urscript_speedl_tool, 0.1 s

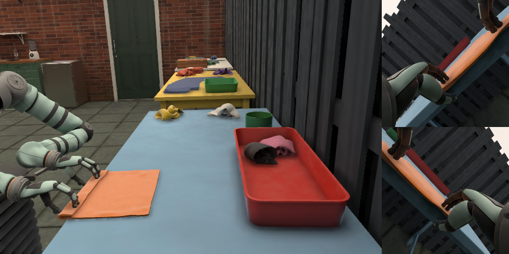R -341 423 713, 60 80 -4, 80 -60 -4, 36, tips 13 15 104, 18 64 105, 4 64 105. L -334 423 875, 60 80 -2, -80 60 4, 36, tips 12 -15 104, 17 -64 105, 3 -64 105. Base. Camera 425, -1 29 96, 100 4 0

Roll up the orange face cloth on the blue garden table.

speedl(in_tool([-0.002, -0.006, -0.009, -0.06, 0.03, 0.02]), a=5) # right
rq_move(144) # right
set_thumb([0.000, 0.000, 0.000]) # right
set_index([0.000, 0.000, 0.000]) # right
set_middle([0.000, 0.000, 0.000]) # right
speedl(in_tool([0.005, 0.003, -0.001, 0.05, 0.01, -0.01]), a=5) # left
rq_move(143) # left
set_thumb([0.000, 0.000, 0.000]) # left
set_index([0.000, 0.000, 0.000]) # left
set_middle([0.000, 0.000, 0.000]) # left
set_base([0.000, 0.000, 0.00])
